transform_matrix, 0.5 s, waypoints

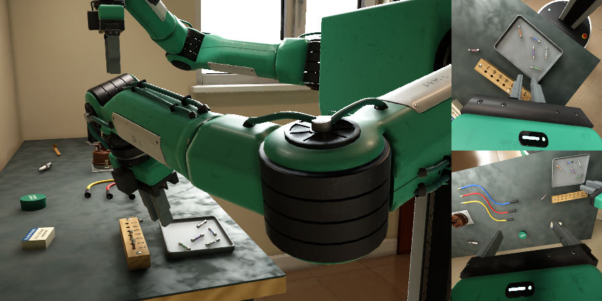R 564 -289 1108, 0 0 -100, 0 100 0, 110. L 517 -18 868, -30 -25 -92, -44 89 -9, 18. Camera 625 683 1117, -30 -93 -20, -95 30 -1
right matrix: -1.000 -0.001 -0.002 0.564 -0.001 1.000 0.001 -0.289 0.002 0.001 -1.000 1.108; gripper: 0.110
left matrix: -0.843 -0.445 -0.303 0.517 -0.382 0.891 -0.245 -0.018 0.379 -0.091 -0.921 0.868; gripper: 0.018

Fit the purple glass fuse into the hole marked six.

right matrix: -1.000 -0.001 -0.001 0.564 -0.001 1.000 0.000 -0.289 0.001 0.000 -1.000 1.108
left matrix: -0.624 -0.581 -0.523 0.471 -0.409 0.813 -0.415 -0.034 0.666 -0.046 -0.745 0.854
